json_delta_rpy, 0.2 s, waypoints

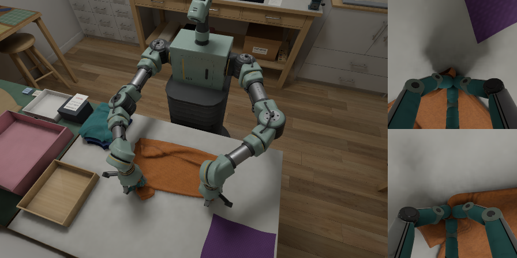R 662 -110 15, 5 0 -100, -99 14 -5, 2, tips 0 -10 141, 7 3 140, -9 3 140. L 612 207 13, 0 0 -100, 100 0 0, 1, tips 0 10 143, 7 -3 142, -7 -4 142. Base. Camera 886 226 863, -56 -17 -81, -29 96 0

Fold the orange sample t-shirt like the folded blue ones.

{"right": {"position": {"x": -1.6, "y": -0.6, "z": 0.3}, "grip": 0.08, "thumb": {"thumb_x": 0.0, "thumb_y": 16.9, "thumb_z": -10.1}, "index": {"index_x": -22.0, "index_y": -11.9, "index_z": -17.0}, "middle": {"middle_x": 23.1, "middle_y": -12.1, "middle_z": -17.0}}, "left": {"position": {"x": -1.6, "y": 0.0, "z": 0.5}, "grip": 0.13, "thumb": {"thumb_x": 0.0, "thumb_y": -19.2, "thumb_z": -12.5}, "index": {"index_x": -26.0, "index_y": 13.9, "index_z": -21.1}, "middle": {"middle_x": 25.4, "middle_y": 14.0, "middle_z": -20.6}}, "base": {"forward": 0.0, "left": 0.1, "turn_left": 0.0}}
